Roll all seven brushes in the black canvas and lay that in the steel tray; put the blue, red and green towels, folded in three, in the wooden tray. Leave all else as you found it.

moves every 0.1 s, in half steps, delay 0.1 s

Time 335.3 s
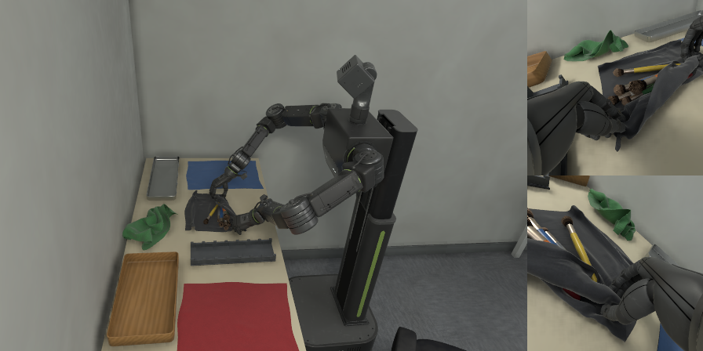C531 R469761624499599485406493466016t513524605i518553605m503553606r490553602l477554591e532684692 L495759574494588547599500514000t512465605i518455606m502457606r489462602l477460592e542682496

Rt500504500i500494500m500494500r500494500l500496500
Rt500505500i500494500m500494500r500494500l500496500
Rt499505500i500494500m500494500r500494500l500496500
Rt499505500i500494500m500494500r500494500l500496500
Rt500505500i500493499m500494500r500494500l500496500
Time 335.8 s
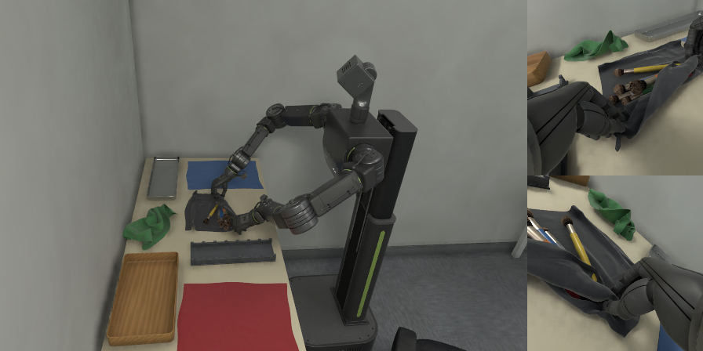C531 R469761624499599485406493466001t513531605i518545606m503544606r490544603l477548592e532684692 L495759574494588547599500514000t512465605i518455606m502457606r489462602l477460592e542682496

Rt500506500i500494498m500495499r500495499l500495500
Rt500508499l500495500
Rt501514495i499493497m501495497l500495500
Rt503525489i498486494m501492496
Rt504533482i497481490m502489494
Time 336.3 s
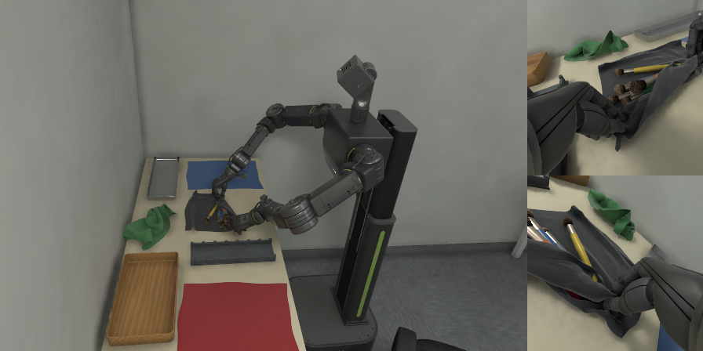C531 R469760624499599485406493466000t513532606i518543606m503540606r490538602l477541592e532684692 L495759574494588547599500514000t512465605i518455606m502457606r489462602l477460592e542682496

hold
Rm502492496
Rt504529484i497481491
Rt504529484
Rm501492495
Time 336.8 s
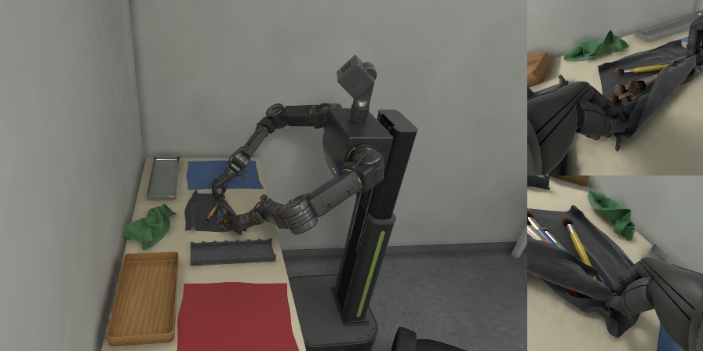C531 R469761624499599485406493466000t513535605i519543606m503537605r490538602l477540592e532684692 L495759574494588547599500514000t512465605i518455606m502457606r489462602l477460592e542682496

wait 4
R502488501
R504478502
R504470502
R504468502e497480505
R504468502e497478505
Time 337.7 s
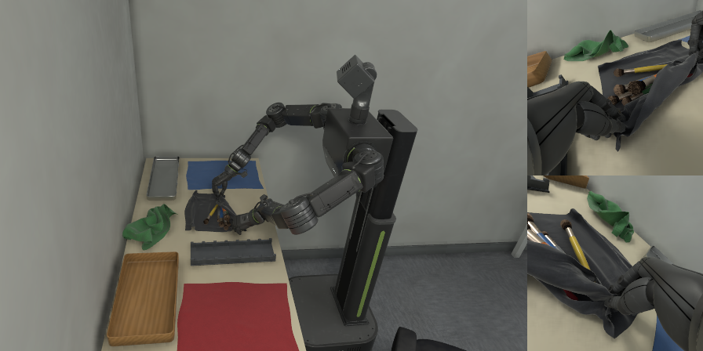C531 R469758624498599485406493466000t513535605i519543606m504537605r490538602l477540592e533683693 L495759574494588547599500514000t512465605i518455606m502457606r489462602l477460592e542682496

R504472502
R502480501
hold
hold
hold
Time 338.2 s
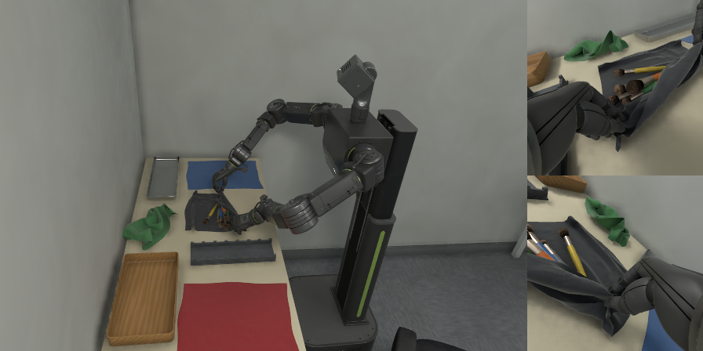C531 R469753625498599485406493466000t513535605i519543606m504537605r490538602l477540592e533679695 L495759574494588547599500514000t512465605i518455606m502457606r489462602l477460592e542682496

R503496499 L500494500497498501500
R502494501 L499488502494498499500
R502490501 L496484503489496499500
R502490501 L495482504489496499500
R504490502 L495482504489496499500
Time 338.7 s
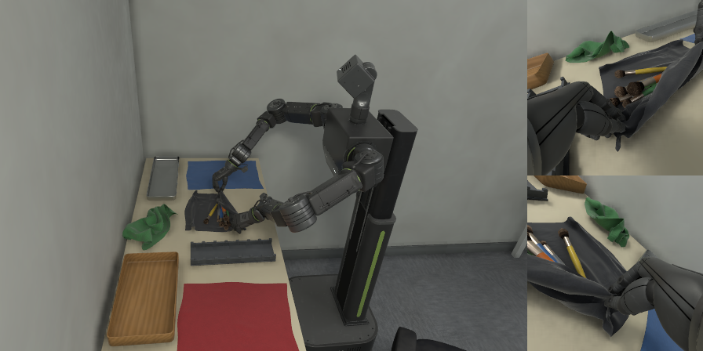C531 R469752625499599485406493466000t513535605i519543606m504537605r490538602l477540592e533679695 L494758574493590544599500515000t512465605i518455606m502457606r489462602l477460592e541680497

R504492502 L496480503489496499500
R504490502 L496482503488496496500
R503490499 L498482504488496496500
R503490499 L496482503488494498500
R503490499 L496482503489494499500e482474522
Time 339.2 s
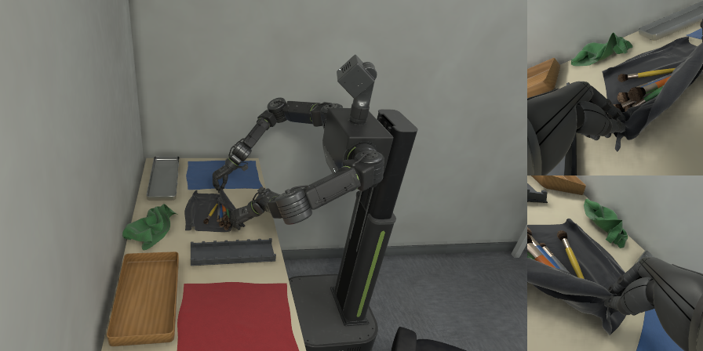C531 R470750626498599485406493466000t513535605i519543606m504537605r490538602l477540592e533678696 L493754575494593536598499519000t512465605i518455606m502457606r489462602l477460592e537676500

R504490500 L496480503489496499500e483472520
R504488502 L495478502488496498500e484476521
R504486502500502500500 L492474503488498498500e486474518
R504486502500504500500 L487470502488498498500
R504486502500506500500 L487468502488500496500
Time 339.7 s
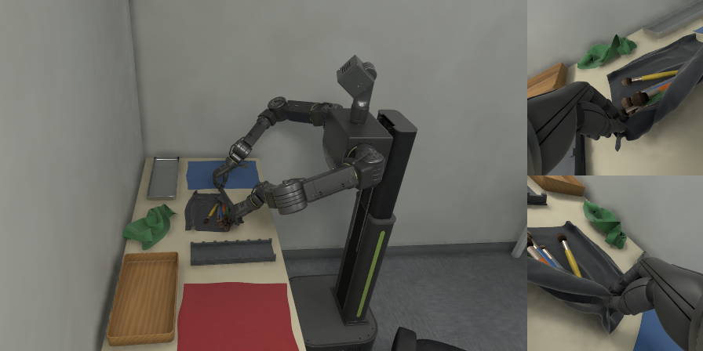C531 R470748626498599485406493466000t513535605i519543606m504537605r490538602l477540592e534677697 L491750575494596527598500522000t512465605i518455606m502457606r489462602l477460592e534670505

R504484502 L486466502488500496500
R504484502500506500500 L486466502489500499500
R504484502 L486466502489500499500
R504486502502506501500 L486468502489500499500
R502486501 L488472501490500497500
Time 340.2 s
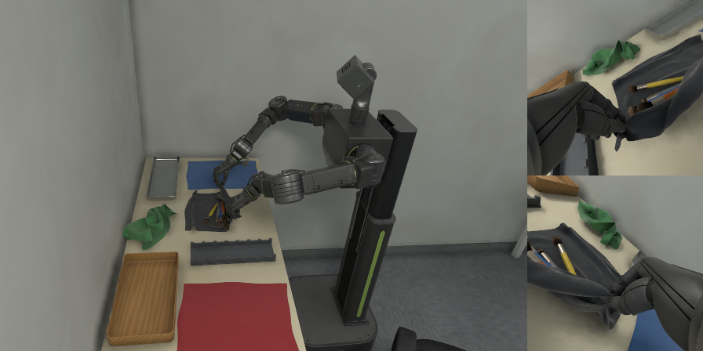C531 R470745627498599485405493470000t513535605i519543606m504537605r490538602l477540592e535676698 L488743575496598518597500522000t512465605i518455606m502457606r489462602l477460592e531664508

R503490499500504500500 L493480501
R503494499
hold
hold
hold
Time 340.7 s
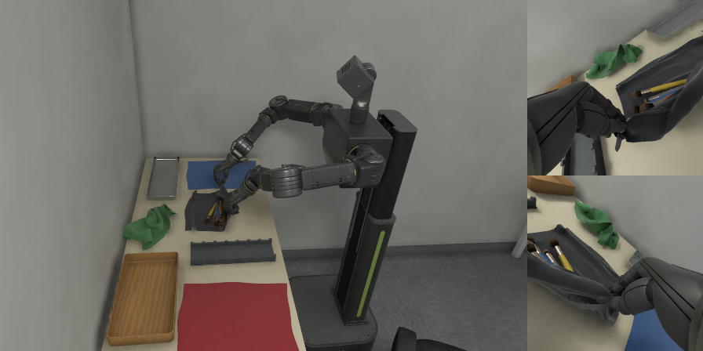C531 R470744627498599485404494472000t513535605i519543606m504537605r490538602l477540592e535676698 L486739576497599514597500522000t512465605i518455606m502457606r489462602l477460592e531661510

hold
L504500497
hold
hold
R501494498 L497490496
R498490499 L495482497e500484500
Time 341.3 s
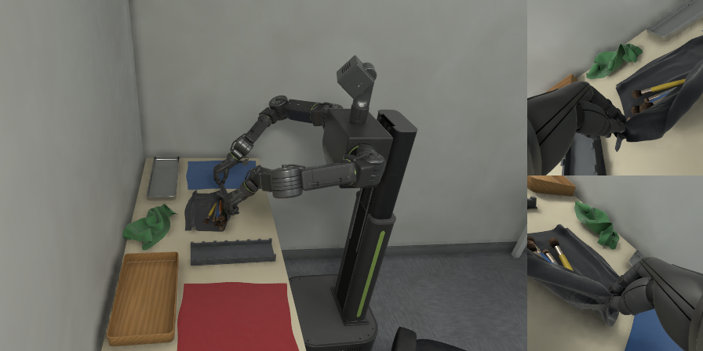C531 R470743627498599485404494472000t513535605i519543606m504537605r490538602l477540592e535676698 L486739575497599514597500522000t512465605i518455606m502457606r489462602l477460592e531661510

R498486499 L490476497500502500500e500480500
R496484500 L489476499e501480503
R496484500e495494497 L489476499
R496484500e495494497 L489474499500502500500
R497484501e496488498 L489470499
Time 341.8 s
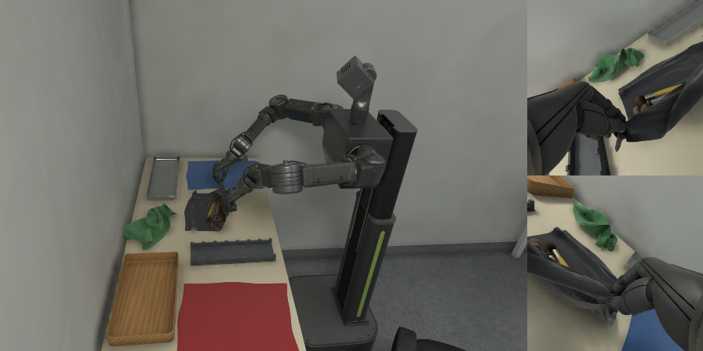C531 R469741627498599485404493472000t513535605i519543606m504537605r490538602l477540592e535675698 L484734575497599514598500521000t512465605i518455606m502457606r489462602l477460592e531657510

R498486499 L489474499500504500500
R498486499 L489476499
R498486499 L492478498
L495484497
hold
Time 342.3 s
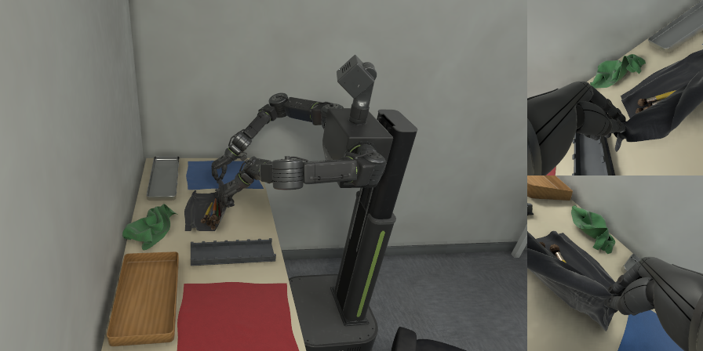C531 R468738627498599485404493472000t513535605i519543606m504537605r490538602l477540592e534673698 L481729575498599514598499519000t512465605i518455606m502457606r489462602l477460592e531653510

hold
hold
hold
hold
R511502501500498504500 L516504499
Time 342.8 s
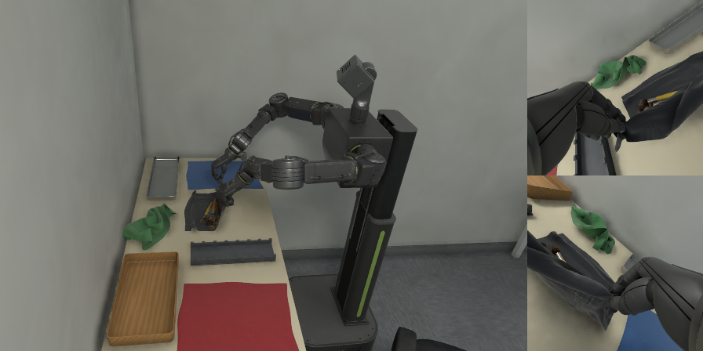C531 R468738627498599485404493472000t513535605i519543606m504537605r490538602l477540592e534672698 L481729575498599514598499519000t512465605i518455606m502457606r489462602l477460592e531653509

R520506501499498506500 L530510502499500497500
R529510501498496508500 L544516503497502494500
R531512501497496510500 L548520503497502492500
R531514501497496510500 L549524501497500492500
R531516501496496512500 L548526503497500494500
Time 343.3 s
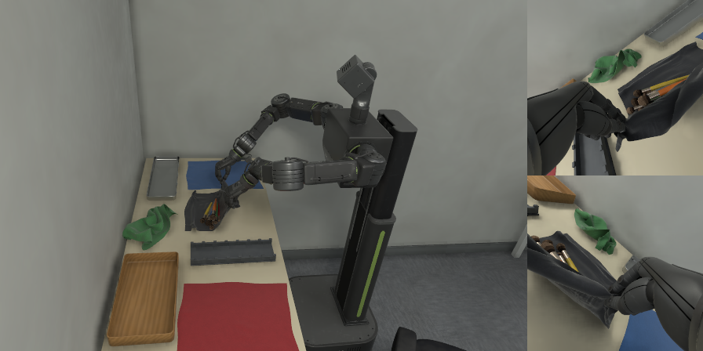C531 R472740628493598484405488470000t513535605i519543606m504537605r490538602l477540592e537674701 L488732576501599512598496519000t512464605i518455606m502457606r489462602l477460592e531654509

R531518501496496512500 L545530501497500494500
R531520501496496512500 L544534503497500494500e495516509
R530520502495496513500 L543536500e495516509
R530522502495496513500 L540538501497500496500
R529522501495496513500 L538538500497502496500
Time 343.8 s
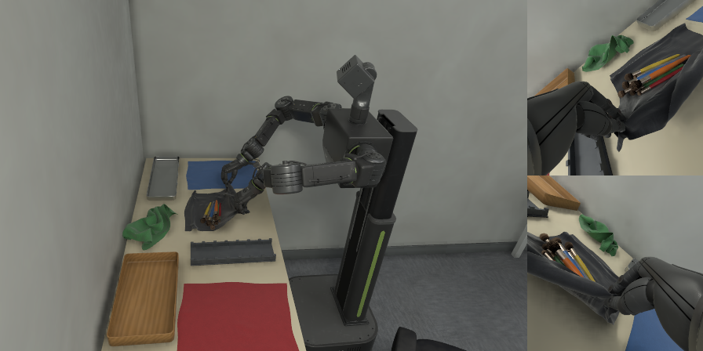C531 R478744628484597480408478468000t513535605i519543606m504537605r490538602l477540592e543678704 L497739576505599510598493519000t512464605i518455606m501457606r489462602l477460592e531658510

R529522501495496513500 L538542500
R527522501494496515500 L534542500496500498500
R524522501493496517500 L531542501
R522524500493496517500 L529544501498500499500
R522524500493496517500 L527544501498500499500e498532512
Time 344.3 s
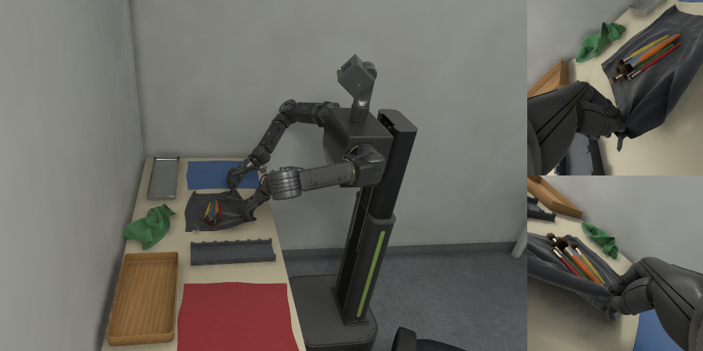C531 R483749629474593476412467467000t513535605i519543606m504537605r490538602l477540592e549683706 L505749577507599508598491519000t512464605i518455606m501457606r489462602l477460592e530664512

R522522500493496517500 L525542500499500502500e498528512
R520520501494496515500 L522538500498500504500
R515516501494498515500 L518534500498500508500
R512516499495500513500 L513530500497500510500
R510514498496500512500 L510528498499500511500
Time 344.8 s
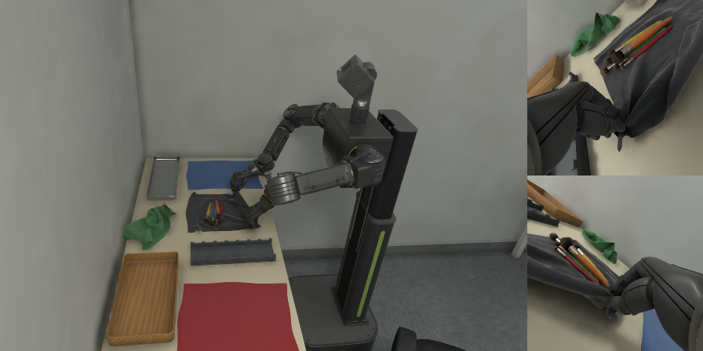C531 R487754629464588470417455466000t513535605i519543606m504537605r490538602l477540592e554689707 L509758577505600506598494519000t512464605i518455606m501457606r489462602l477460592e530671515

R509512500497500510500 L509524500499500511500
R507506499 L507516499
R504504500498500504500
hold
hold
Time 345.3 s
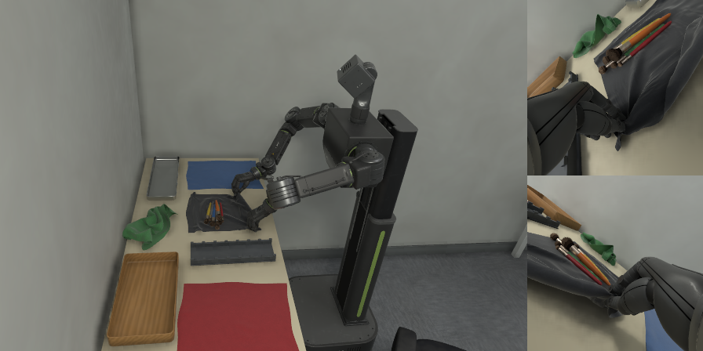C531 R488756629459586469420450467000t513535605i519543606m504537605r490538602l477540592e557692707 L510761577499600506598500519000t512464605i518455606m501457606r489462602l477460592e530676516

R501498498
hold
hold
hold
R501496498
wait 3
R503502499m501493495
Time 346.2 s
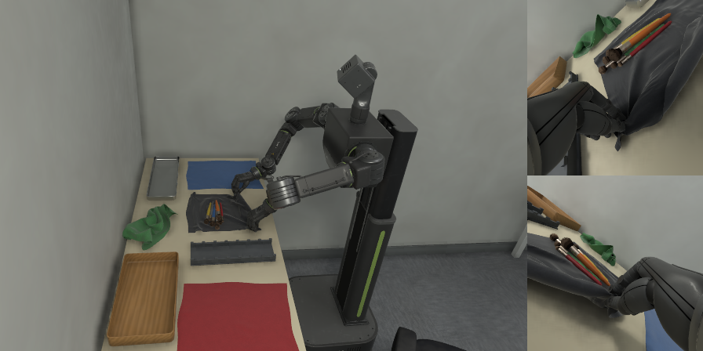C531 R488756629459586468420450467000t513535605i519543606m504537605r490538602l477540592e557692707 L510761577499600505598500519000t512464605i518455606m502457606r489462602l477460592e530676516

R504504500t502519491i498489495m500499498r499505501l498505501
R504504500t501500498i499505499m500513501r499515502l498514501
Rt500485500i500515500m500519501r500517501l499518500
Rt500482501i499517500m499521502r500515500
Rt500484501i499513500m501514500r501509499l501508499
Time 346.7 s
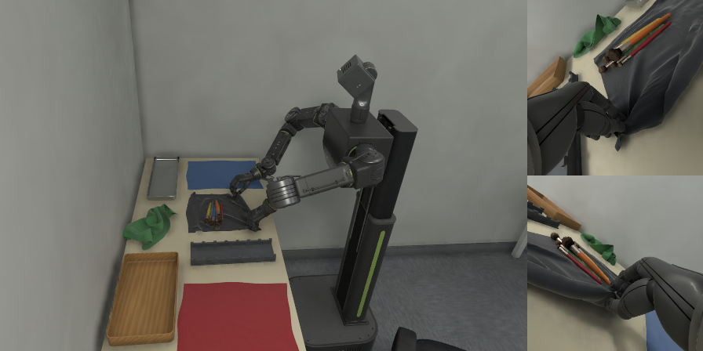C531 R488757629459586468420450467010t513529604i519552606m503551606r489553603l475555592e557693707 L510761577499600505598500519000t512464605i518455606m502457606r489462602l477460592e530676516

Rt500493500i499505499m501505499l501505500
Rt500498500i499500500l501503500
R502490501502498496500m500499500
R500478504504498493500
R500466509507496488500
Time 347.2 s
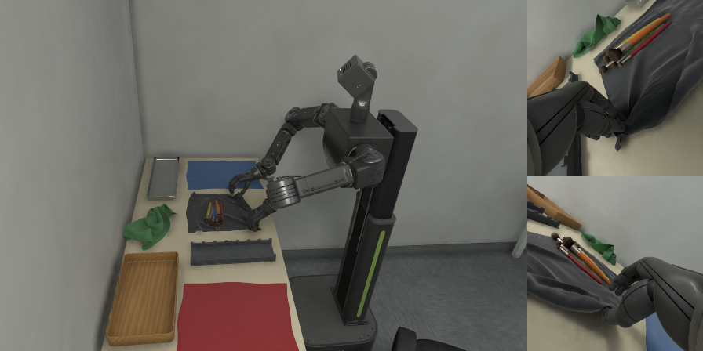C531 R488756630460586469419451467029t513518605i518560606m504560605r490560602l477561592e557692707 L510761577499600505598500519000t512464605i518455606m502457606r489462602l477460592e530676516

R500460509507494483500
R497462505508494481500
R494468499507494479500
R488474496506494476500
R488480493506492476500
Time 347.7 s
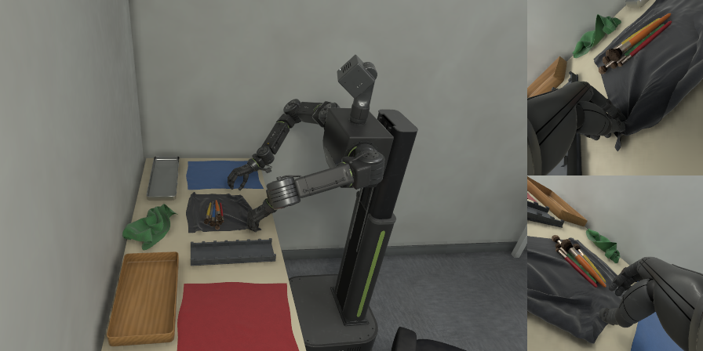C531 R487749631473592472415464461028t513518605i517559606m504559605r490560602l477561592e554683709 L510761577499600505598500519000t512464605i518455606m502457606r489462602l477460592e530676516

R488482493506492476500e462458491
R487482491506494476500
R487482491506494476500
R487482491506494476500
R490484493506496480500
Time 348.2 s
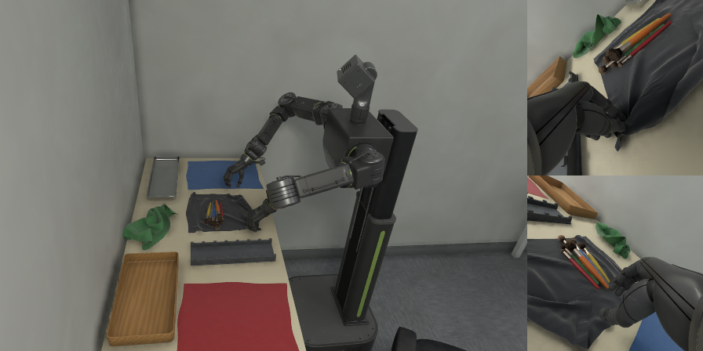C531 R485745630492597475412482455028t513518605i517559606m504559605r490560602l477562592e547675707 L510761577499600505598500519000t512464605i518455606m502457606r489462602l477460592e530676516

R492486494504496484500
R495492497503498490500
R499496497
R501498498501500498500
hold
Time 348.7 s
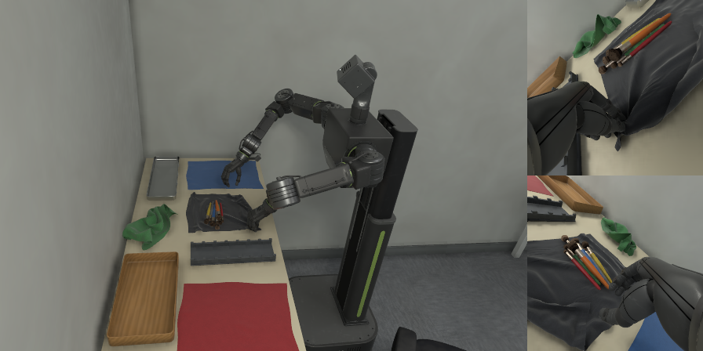C531 R483743629502597478412491453028t513518605i517559606m504559605r490560602l477562592e542669705 L510761577499600505598500519000t512464605i518455606m502457606r489462602l477460592e530676516

hold
R503502495502496501500
R504508493503490499500
R507514488504482500500
R507520483504474500500
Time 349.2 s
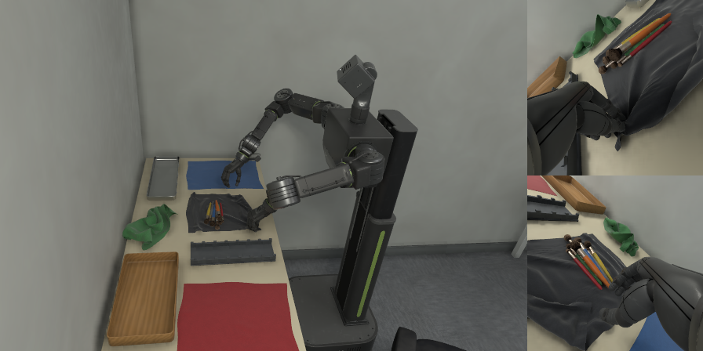C531 R484744629503598479414492450028t513518605i517559606m504559605r490560602l477562592e541669705 L510761577499600505598500519000t512464605i518455606m502457606r489462602l477460592e530676516

R509522478506470501500
R508524477506468501500
R508524477506468501500
R508524477506468501500e454472458
R508524480507468499500e457478457
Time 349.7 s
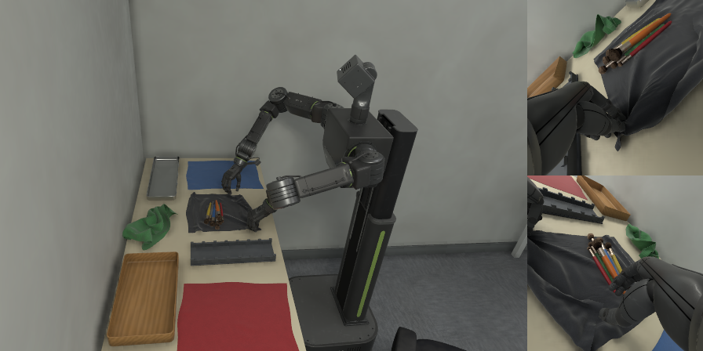C531 R485750624507598484428494431028t513518605i517559606m504559605r490560602l477562592e534666699 L510761577499600505598500519000t512464605i518455606m502457606r489462602l477460592e530676516

R508526481507470499500e464492461
R508532484504478500500e476510472
R509536487502488501500e491532486
R509536491502494501500e497538492
R507532495e502536496
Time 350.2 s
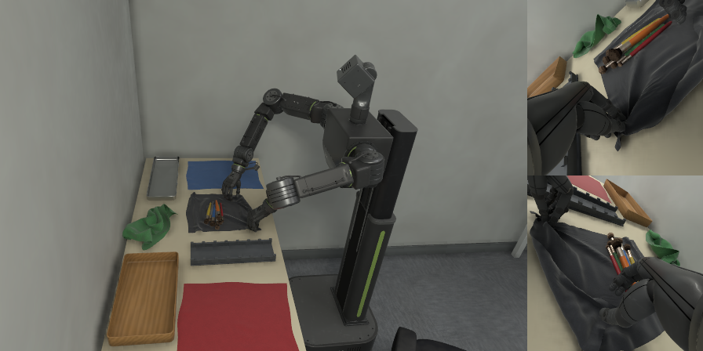C531 R487757621509599489441497419028t513518605i517559606m504559605r490560602l477562592e527666692 L510761577499600505598500519000t512464605i518455606m502457606r489462602l477460592e530676516

R505520496e498520495
hold
hold
hold
hold
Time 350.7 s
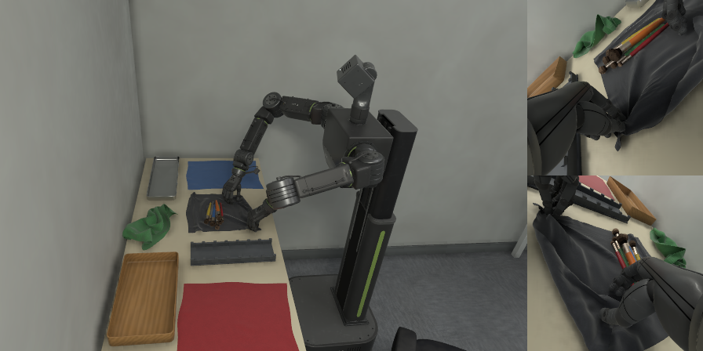C531 R487761621509599489442497419028t513518605i517559606m504559605r490560602l477562592e528670691 L510761577499600505598500519000t512464605i518455606m502457606r489462602l477460592e530676516

Rt500506500i500494500m500495500r500495500l500495500
hold
Rt500505500i500493500m500495500r500494500l500495500
Rt500505500i500493500m500495500r500494500l500494500
Rt500505500i500493500m500495500r500494500
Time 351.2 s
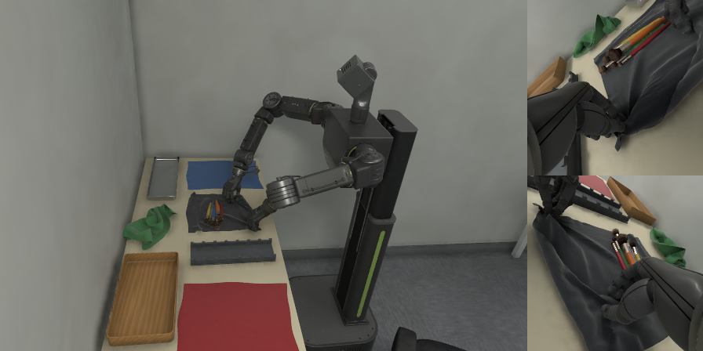C531 R487760621509599489442497419016t513524605i517553606m504554605r490554602l477556592e528670691 L510761577499600505598500519000t512464605i518455606m502457606r489462602l477460592e530676516

Rt500505500i500493500m500495500r500494500l500494500
Rt500505500i500493499m500495500r500494500l500494500
Rt500505500i500492499m500495500r500494500l500494500
Rt500505500i500494499m500494500r500494500l500494500
Rt500506500i500495499m500494500r500494500l500494500
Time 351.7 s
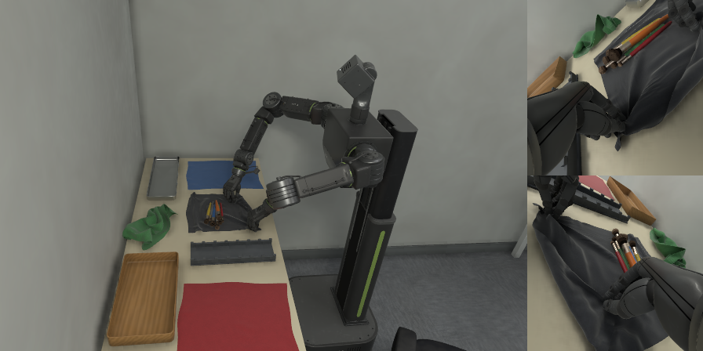C531 R487760621509599489442497419001t513531605i518543606m504546606r490544603l477547592e528670691 L510761577499600505598500519000t512464605i518455606m502457606r489462602l477460592e530676516

Rt500507500m500494500r500495499l500494500
Rt500509499m500494500
Rt501511497i499496498m500497498
Rt502523491i498489495m501493496r500499500
Rt504533485i498485492m501490494
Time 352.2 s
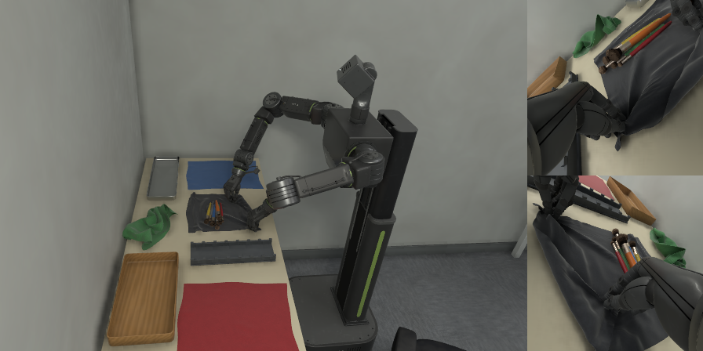C531 R487760621509599489442497419000t512534606i518540605m503542607r489539602l477540592e528670691 L510761577499600505598500519000t512464605i518455606m502457606r489462602l477460592e530676516

Rt504534483i497484492m501488494
hold
hold
hold
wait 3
R506492501499504502500
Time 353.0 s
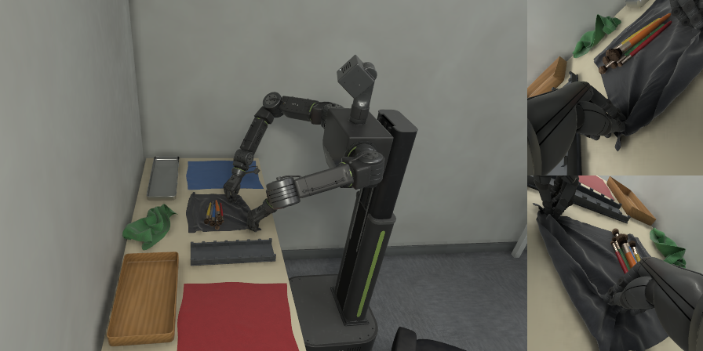C531 R487760621509599489442497419000t510540604i518538604m501544607r489538602l477540592e528670691 L510761577499600505598500519000t512464605i518455606m502457606r489462602l477460592e530676516

R508486502496506503500e516504517
R512480504495508504500e525510526
R512478504495508504500e528514528
R512478504495508504500
R509478505495508504500
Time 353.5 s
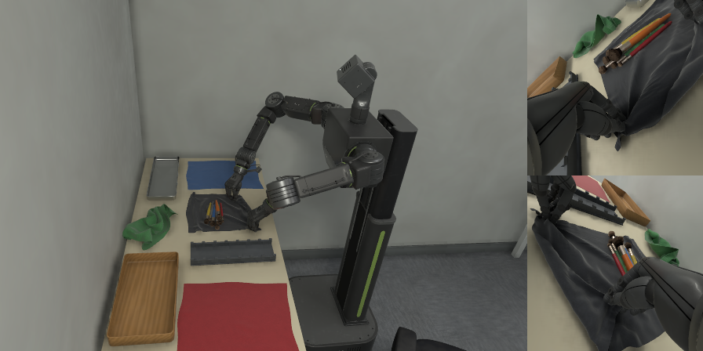C531 R488758621507599487438494422000t510540604i518538604m501544607r489538602l477540592e531671696 L510761577499600505598500519000t512464605i518455606m501457606r489462602l477460592e530676516

R509480505496508503500
R509482505496508503500
R508488502
hold
R503496499
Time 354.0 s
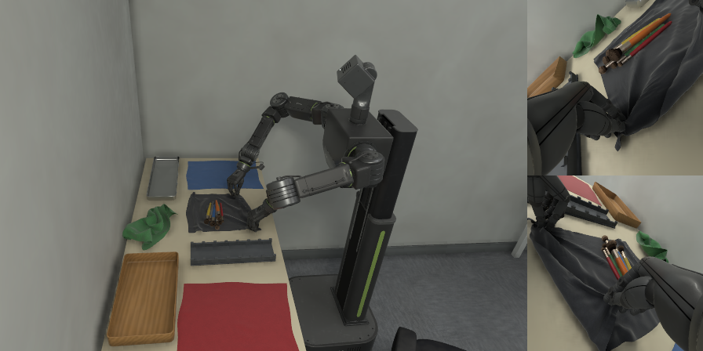C531 R489754623504599484434490426000t510540604i518538604m501544607r489538602l477540592e537673701 L510761577499600505598500519000t512464605i518455606m501457606r489462602l477460592e530676516

hold
hold
R507498499496504503500
R512496502495508504500
R518496505492512507500
R518494509492514507500
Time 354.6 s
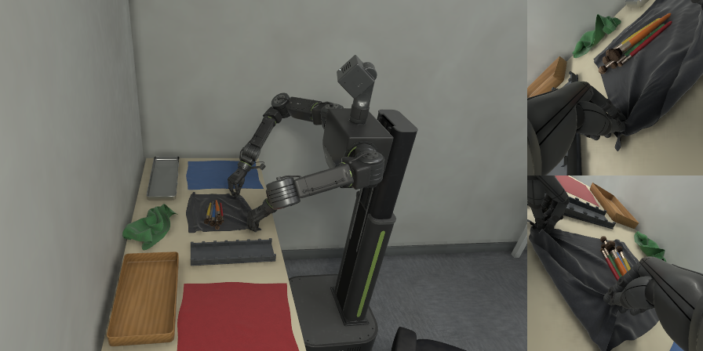C531 R490753623502598482432488427000t510540604i518538604m501544607r489538602l477540592e539674702 L510761577499600505598500519000t512464605i518455606m502457606r489462602l477460592e530676516

R520494508492514507500
R519494510492514507500
R520494508491516509500
R519494508491516509500
R519494508491516509500
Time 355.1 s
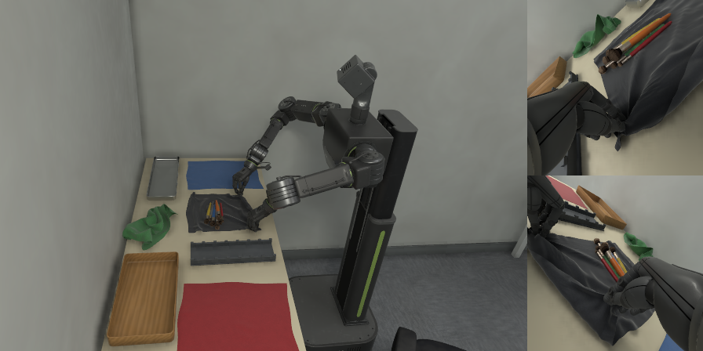C531 R494752625495597476426480436000t510541604i518538604m501544607r489538602l477540592e548680707 L510761577499600505598500519000t512464605i518455606m502457606r489462602l477460592e530676516

R518494509491514509500
R520496508491514509500
R520496508493514510500
R523500508493514510500
R523502508493514510500
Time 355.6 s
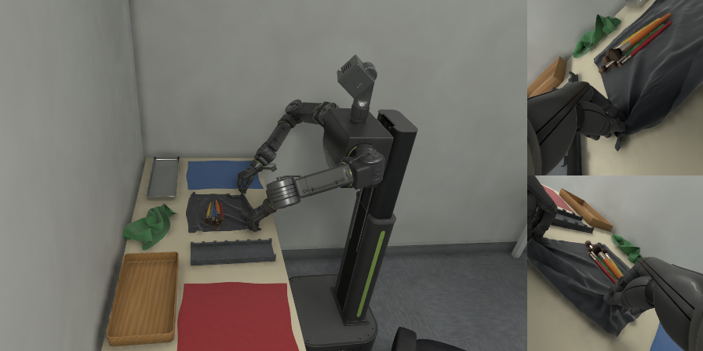C531 R498751627485594470421471447000t510541604i518538604m501544607r489538602l477540592e557685711 L510761577499600505598500519000t512464605i518455606m501457606r489462602l477460592e530676516

R526506507493514510500
R526508507494514511500
R528508508495512513500
R528508508495512513500
R526508507493512512500
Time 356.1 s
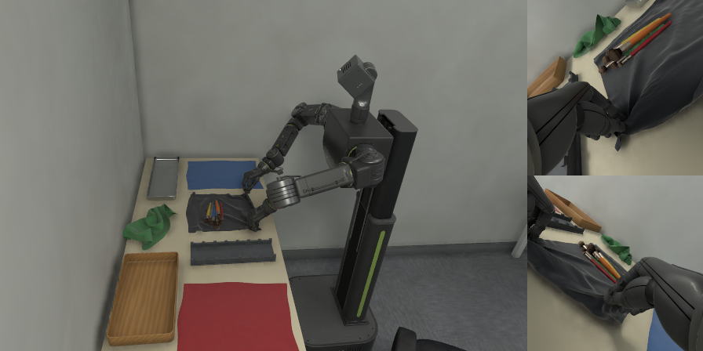C531 R502752629475591468418462457000t511541604i518538604m501544607r489538602l477540592e566688712 L510761577499600505598500519000t512464605i518455606m502457606r489462602l477460592e530676516

R526510507493514512500
R526512507494512511500
R526514507496512512500
R526516507496510512500
R525518504497510510500
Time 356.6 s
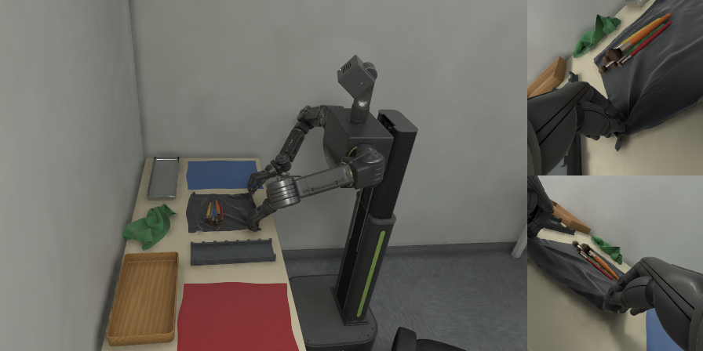C531 R508754631464587467418453467000t511541604i518538604m501544607r489538602l477540592e573692712 L510761577499600505598500519000t512464605i518455606m502457606r489462602l477460592e530676516

R525518504498510508500
R520516504498508508500
R515510501
hold
hold
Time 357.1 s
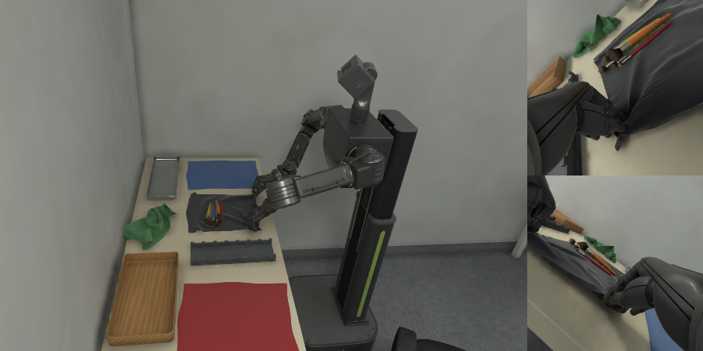C531 R512758632456584468420447473000t511541604i518538604m501544607r489538602l477540592e578696711 L510761577499600505598500519000t512464605i518455606m501457606r489462602l477460592e530676516

hold
R504500500499502497500 L507504499
R508500502501502494500 L512504499501500498500
R510500503502502492500 L514504498
R512500504505502491500 L514504498500500496500
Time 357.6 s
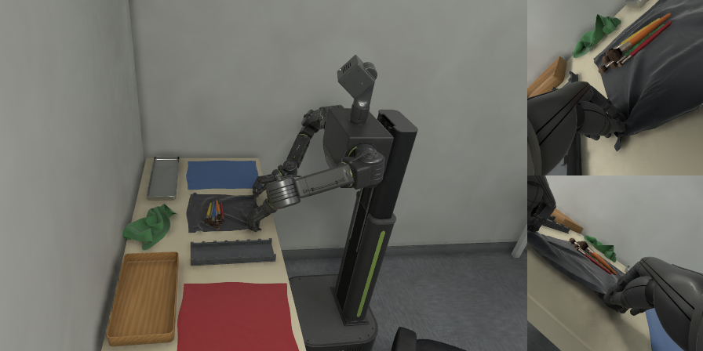C531 R513758632457584468419448474000t511541604i518538604m501544607r489538602l477540592e578696711 L511761577499600505598500519000t512464605i518455606m501457606r489462602l477460592e530676516

R512500504503502490500 L516504499
R512500504503502490500 L516504499500500496500
R512502504503502490500 L516504499502500496500e499498502
R512502502505502491500 L516504499502500496500
R512500502503502490500 L516504499502500496500
